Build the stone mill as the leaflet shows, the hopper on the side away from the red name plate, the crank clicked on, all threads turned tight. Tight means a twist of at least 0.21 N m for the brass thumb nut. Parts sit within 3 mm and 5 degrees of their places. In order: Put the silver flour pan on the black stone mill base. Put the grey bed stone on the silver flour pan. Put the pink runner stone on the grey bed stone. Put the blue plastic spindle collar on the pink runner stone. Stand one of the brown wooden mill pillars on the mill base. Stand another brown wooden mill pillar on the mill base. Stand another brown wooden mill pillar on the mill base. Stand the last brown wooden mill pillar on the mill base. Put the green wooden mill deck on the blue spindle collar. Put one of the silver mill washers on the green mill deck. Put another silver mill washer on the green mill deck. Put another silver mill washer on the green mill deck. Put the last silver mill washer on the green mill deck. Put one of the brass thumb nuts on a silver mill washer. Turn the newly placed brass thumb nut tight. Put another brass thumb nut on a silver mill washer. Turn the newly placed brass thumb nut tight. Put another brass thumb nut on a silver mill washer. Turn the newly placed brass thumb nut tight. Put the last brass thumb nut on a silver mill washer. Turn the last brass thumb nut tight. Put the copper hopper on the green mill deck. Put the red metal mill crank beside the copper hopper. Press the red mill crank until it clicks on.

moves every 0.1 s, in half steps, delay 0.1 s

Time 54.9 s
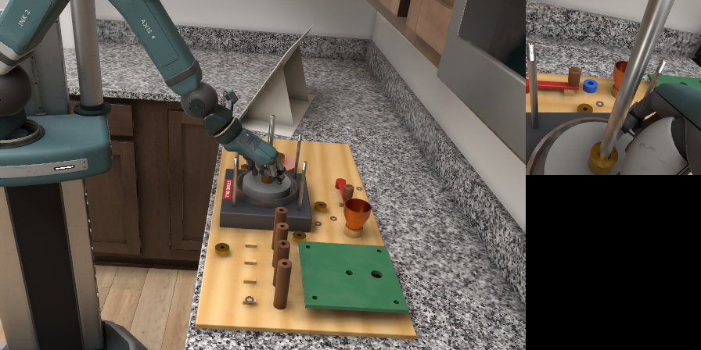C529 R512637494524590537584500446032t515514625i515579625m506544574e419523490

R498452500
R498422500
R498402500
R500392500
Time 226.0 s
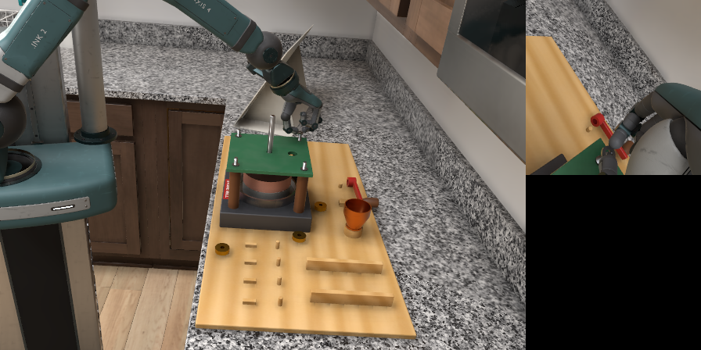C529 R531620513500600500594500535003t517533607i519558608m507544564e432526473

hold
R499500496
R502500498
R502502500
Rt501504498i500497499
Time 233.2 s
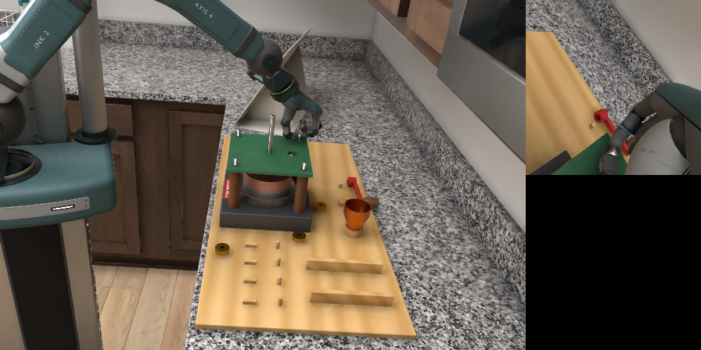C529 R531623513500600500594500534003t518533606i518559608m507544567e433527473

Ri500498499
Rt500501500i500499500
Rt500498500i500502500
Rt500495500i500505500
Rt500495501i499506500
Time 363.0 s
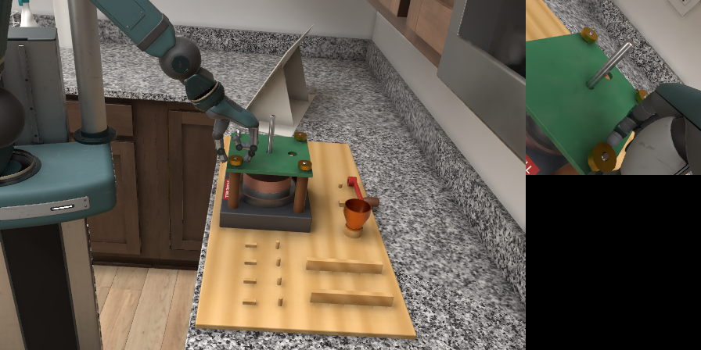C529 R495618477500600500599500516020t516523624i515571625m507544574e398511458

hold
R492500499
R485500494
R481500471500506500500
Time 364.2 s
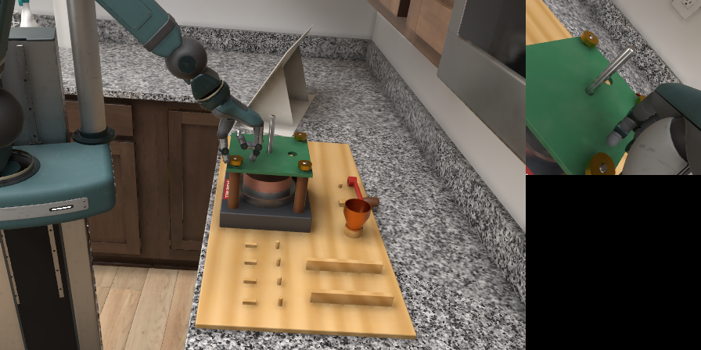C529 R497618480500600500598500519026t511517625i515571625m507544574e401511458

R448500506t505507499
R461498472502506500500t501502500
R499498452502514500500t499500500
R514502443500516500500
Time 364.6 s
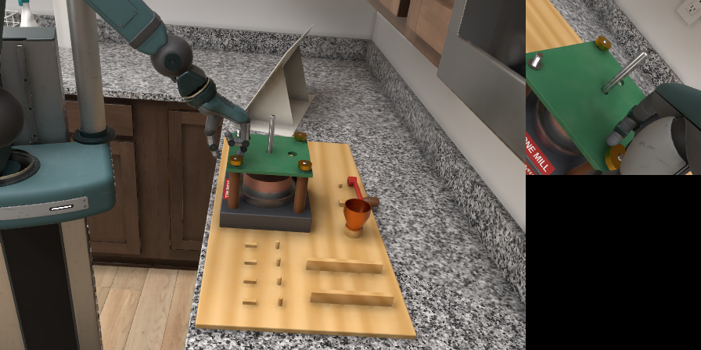C529 R490618481500600500598500520020t517523624i515571625m507544574e396510458

R504504437500516500500
R524500458500510500500i500496499
R554498494
R541502528498494502500i500499500
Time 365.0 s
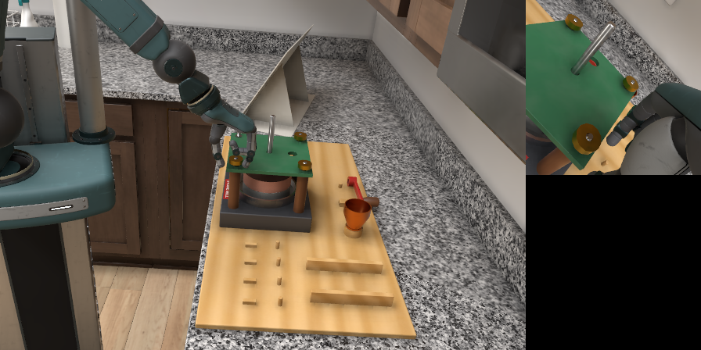C529 R495618471501600500599499510020t516522624i515571625m507544574e397510457

R499502547500488500500i500501500
R484496557500484498500
R493498562500486498500
R478500540500490500500t507505500
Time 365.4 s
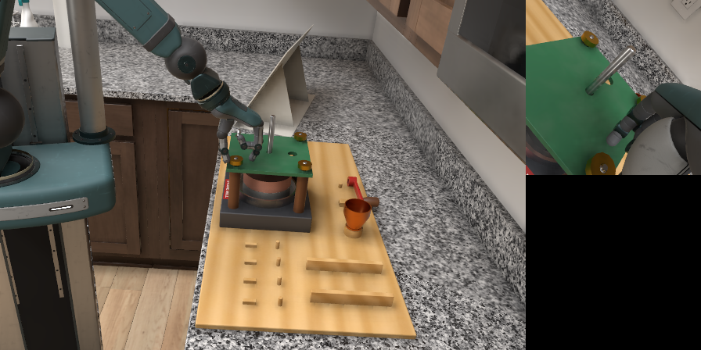C529 R497618480500600500598500519026t511517625i515571625m507544574e401511458

R448500504t505507499
R459496472502506500500t501502500
R497498452502514500500t499500500
R516502443500516500500t498499500
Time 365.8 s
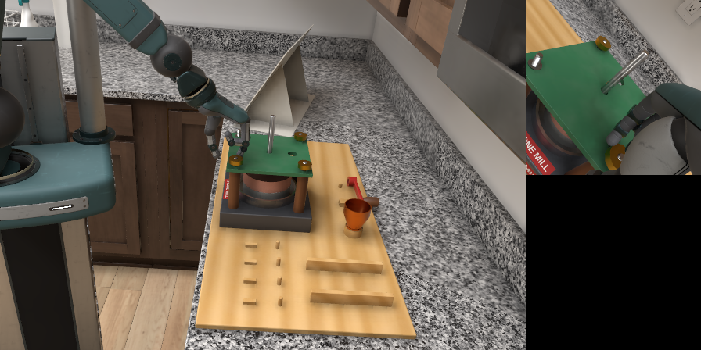C529 R490617480501600500598499519020t517523624i516573625m507544574e396510458

R506504436500516502500i499497500
R524500456500510500500i499496500
R553498492
R541502528498494500500
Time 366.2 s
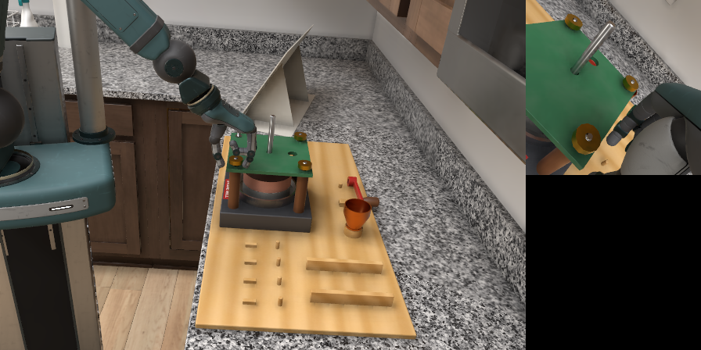C529 R495618471501600500599499510020t515522624i515571625m507544574e397510457

R499502549498486500500
R483496559500484498500
R498498563500486500500t508500501
R511500547500492500500t513504501
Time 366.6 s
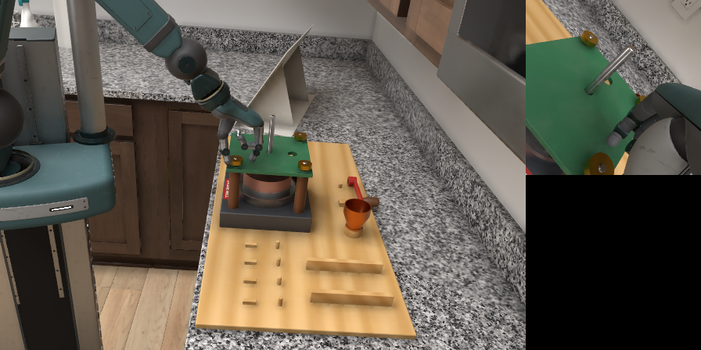C529 R497618480500600500598500519026t507516624i515571625m507544574e401511458

R509500521t509509500
Rt502504500
Rt498501500
hold
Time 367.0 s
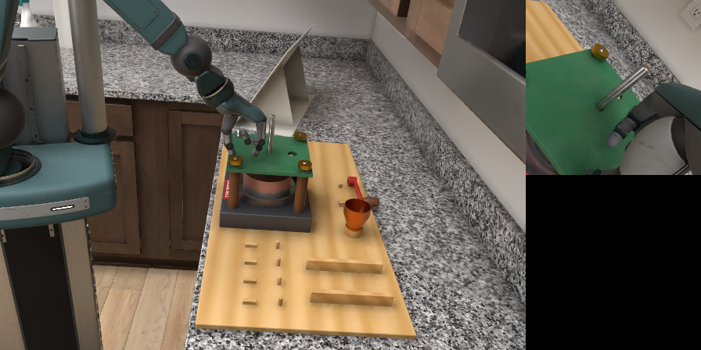C529 R498618484500600500598500522020t518523625i515571625m507544574e403512459

hold
R500502500
hold
hold
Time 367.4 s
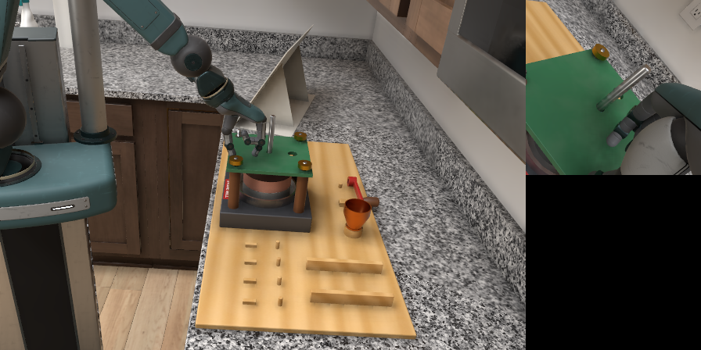C529 R498618484500600500598500522020t515523625i515571625m507544574e403512459

hold
hold
R465500493500500500500
R437500485
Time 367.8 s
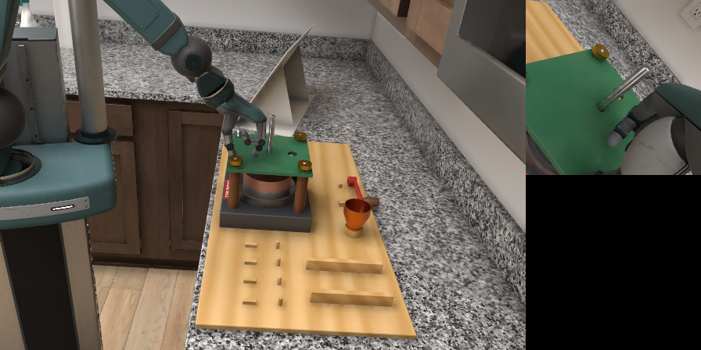C529 R498618484500600500598500522020t515523625i515571625m507544574e403512459

R459498468500506500500
R503498455500510500500
R528504469493498495500
R522506486486482490500
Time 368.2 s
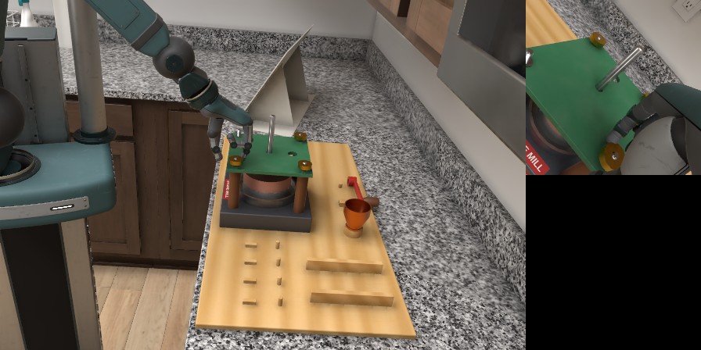C529 R493618478501600499598499518020t515523625i515573626m507544574e396510458

R508502497482474491500i500499500
R500500502481474493500
R501500504481474493500
R500500502483474493500
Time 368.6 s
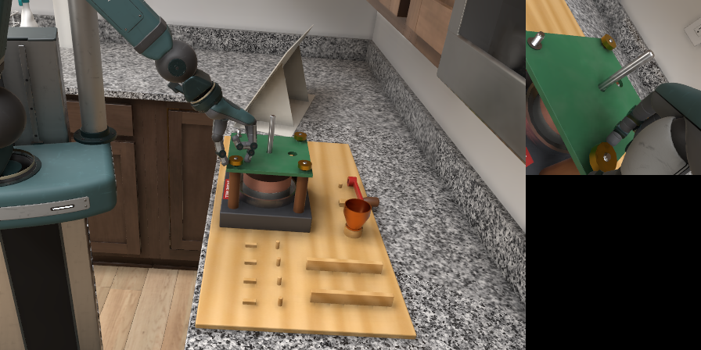C529 R495619477508599489594497533020t515523625i515571626m507544574e398511458

R496500503482476491500
R496502503482476491500
R496502503482476491500
R496500503484478490500
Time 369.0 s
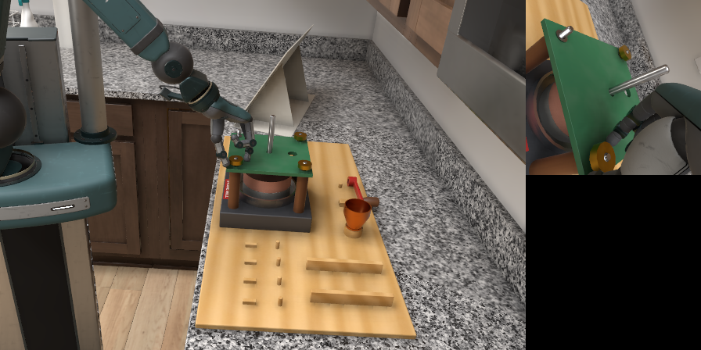C529 R495619477518596477585497552020t515523625i515571626m507544574e397511458

R496500503484478488500
R496500503486480488500
R498500502491488493500
hold
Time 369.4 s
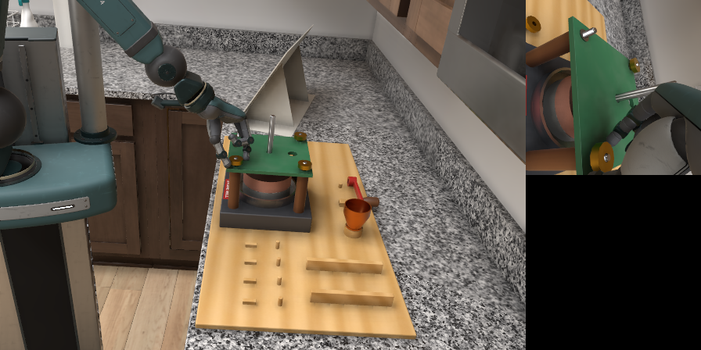C529 R494619478529591470576497565020t515523625i515571626m507544574e396510458

hold
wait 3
R498500498
hold
hold
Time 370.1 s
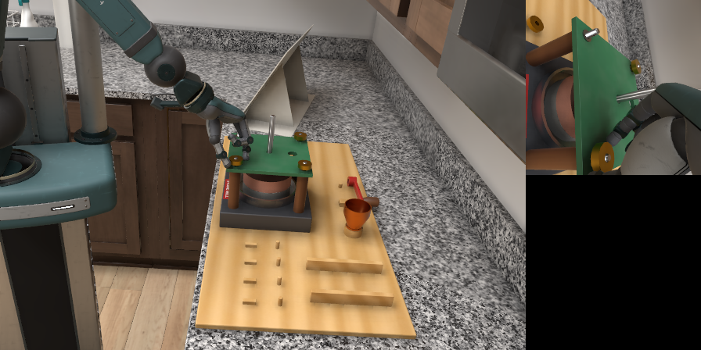C529 R494619477530591470576497565020t515523625i515571626m507544574e396510458

hold
Rt500506500i500494500
hold
Rt500506500i500494500
Rt500501499i500498499
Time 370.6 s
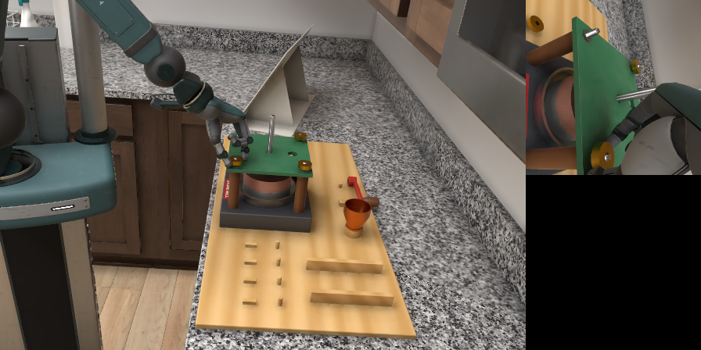C529 R494619477530591470576497565014t515527625i515567626m507544574e396510458

Rt501517495i502482495m500500498
Rt504533487i506467486m500500497
Rt506544478i509458477m500500497
Rt506543478m500500497
Rt506544478m500500497
R500498500i509459477m500500497
Rm500500497
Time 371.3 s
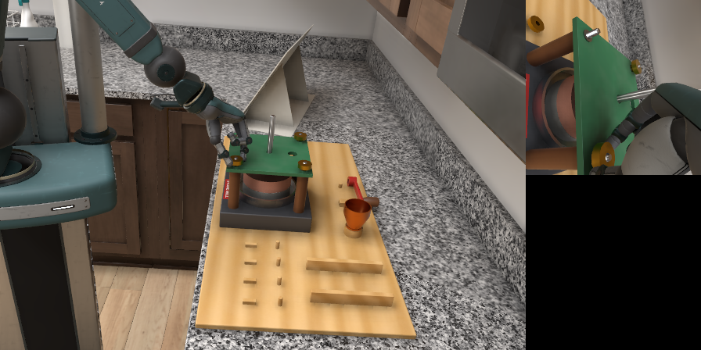C529 R494619478530591470576497565011t514529624i515565625m507544570e396510458

hold
Rm500500497
R500498498502504502500
R500498498507508505500t507543477m500500497
R502496498509514507500
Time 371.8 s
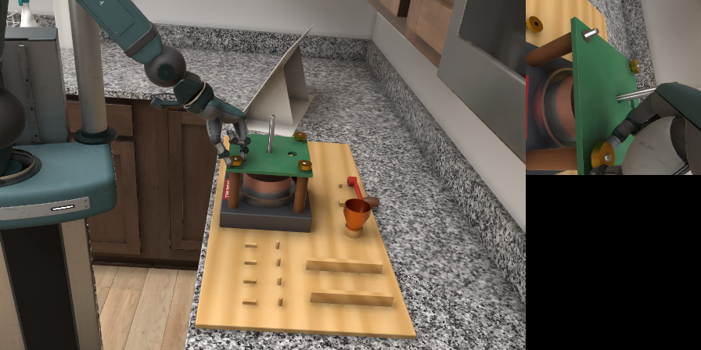C529 R494619478528591471577497564011t514529624i515565625m507544566e396510458

R502496498511516508500m500501498
R502496498511518508500
R501496496513518508500
R503496495513518508500
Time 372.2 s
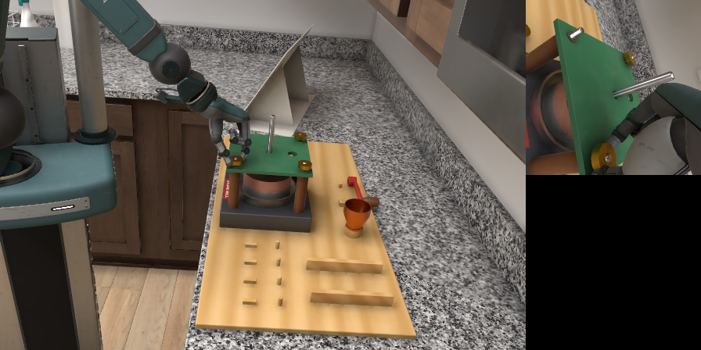C529 R494619478520595476584496555011t512529624i515565625m507545563e397510458

R503496495511518508500t511543477m500500499
R503496493513518506500
R503496493513520506500
R501496494511516504500
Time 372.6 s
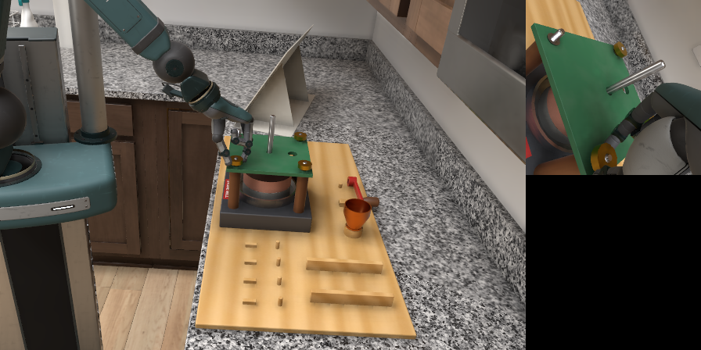C529 R494619478512598483590496543011t511529624i516565625m507545563e397511458

hold
Rt513544477
hold
hold
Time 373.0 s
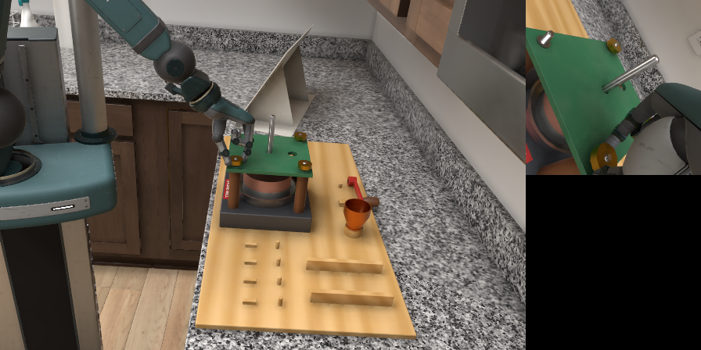C529 R494619478510598486592496539011t511529624i516565625m507545562e398511458

R501498496507510503500
R501498494513520506500
R501498494515522506500
R501498494515522506500
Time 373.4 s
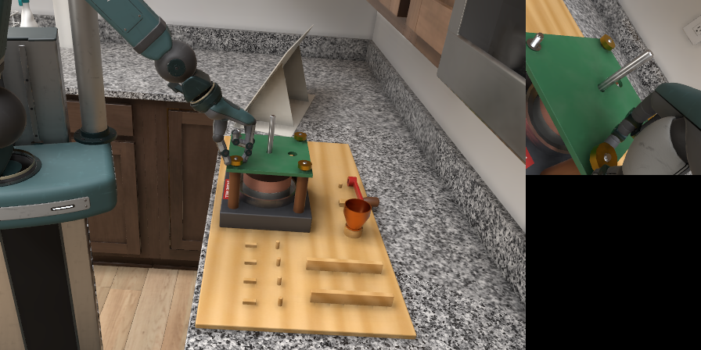C529 R494619477507599491595496531011t512529624i516565625m507545562e398511458

R501498492517524504500
R501498492517524504500t514544477i508460478
R501498492516524502500
R501498492514522502500
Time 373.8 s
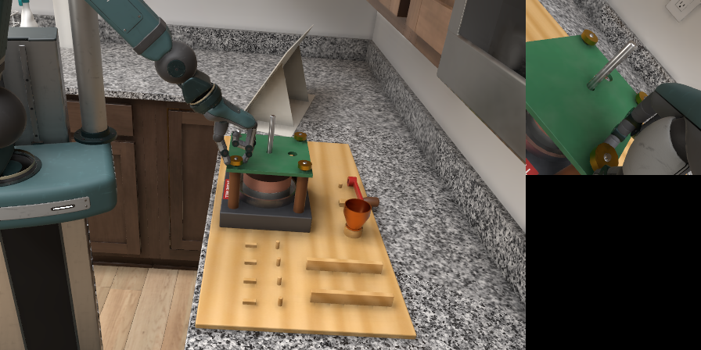C529 R495619477503600502599496515011t511529624i516565625m507545562e398511458

R499498494510514500500
hold
Rt516544477
hold
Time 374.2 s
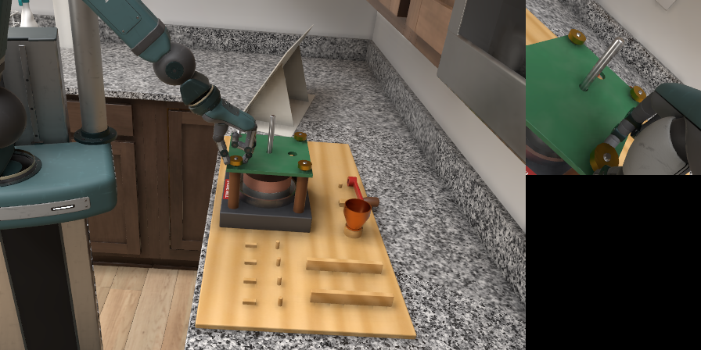C529 R494619477504600507600496507011t511529624i516565625m507545562e398511457

hold
hold
R499498494
R501496492t516544476i508460478
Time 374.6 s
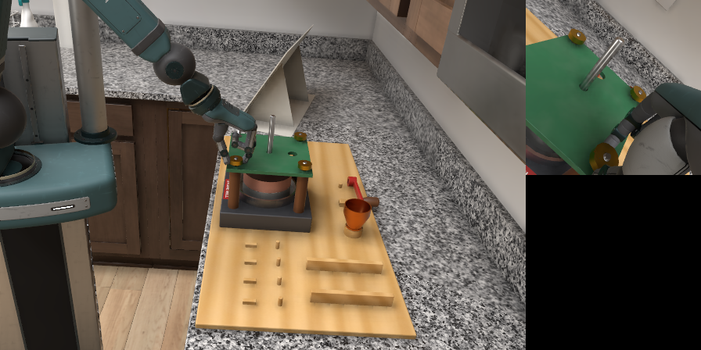C529 R494619477504600507600496507011t512529624i516565625m507545562e398511457

hold
R499496492500502500500
hold
hold
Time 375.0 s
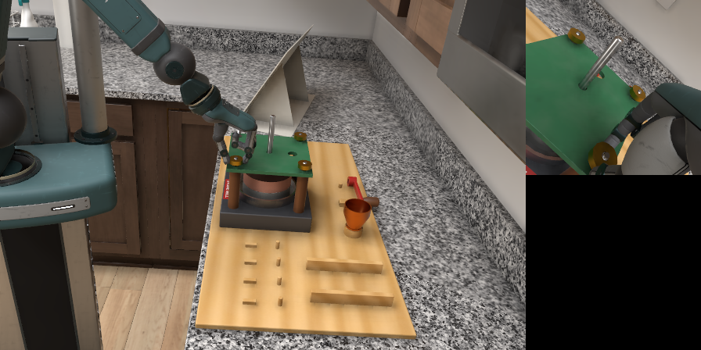C529 R495619477503600506600496507011t515529624i516565625m507545562e398511457

R499498494506510501500
R499498492512516500500
R499496492514518500500
R499498492514518500500
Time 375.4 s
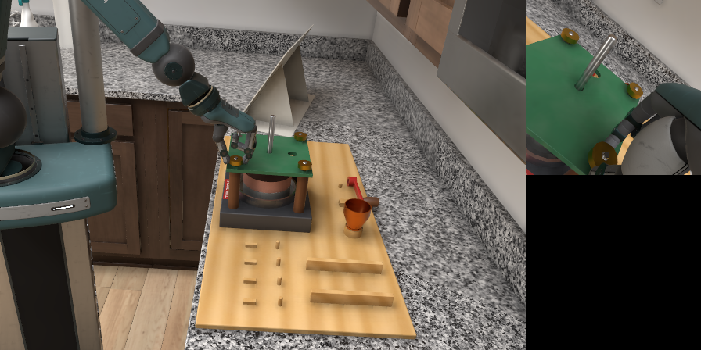C529 R494619477504599511600496501011t515529624i516565625m507545562e397511457

R499498492514518500500
R499498492512518500500
R499498492508512499500
R499498492504506499500
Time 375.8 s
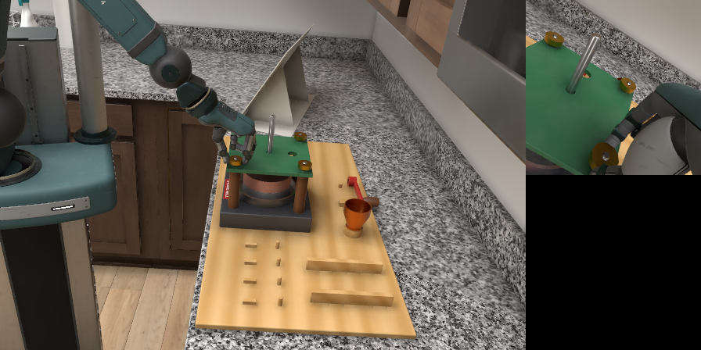C529 R494619477506598519599496490011t513529624i516565625m507545562e397510457

Rt515544475
hold
R499496492502504500500
R499496492506510499500
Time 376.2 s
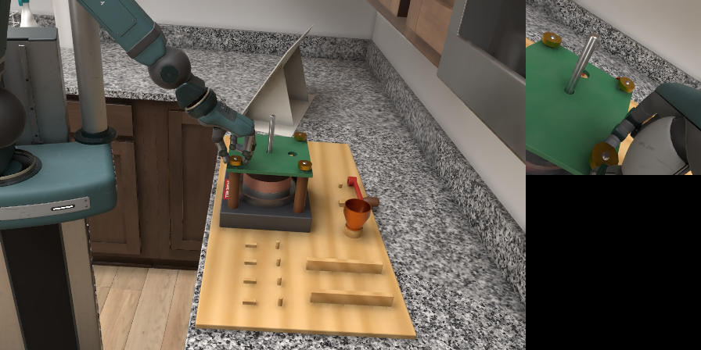C529 R494619477506598520599496489011t514529624i516565625m507545562e397510457

R498498490512516498500
R498498490514518498500
R498498490514518498500
R499498494514518496500
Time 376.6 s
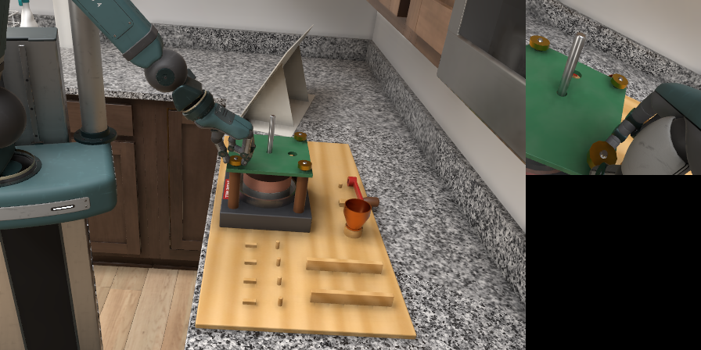C529 R494619476509596526598497479010t516530624i515564625m507545562e396510457

R502496500514516496500t511542477i509461479
hold
R504496501504504499500
hold
